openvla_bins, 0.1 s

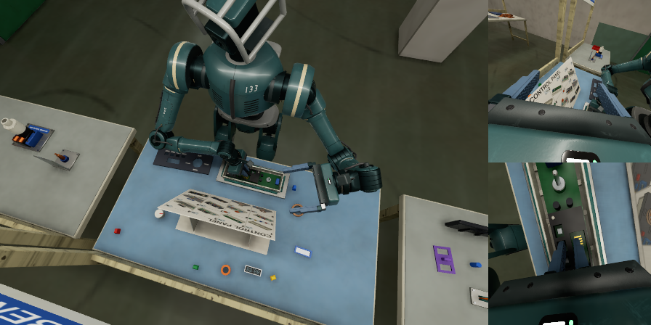R 8 46 1079, 38 47 80, -27 88 -39, 16. L 133 79 654, -96 17 20, -7 -90 43, 110. Base. Camera 1873, -2 -39 -92

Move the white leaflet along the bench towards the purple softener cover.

127 125 121 128 128 128 36 121 133 131 131 135 129 162 128 128 128
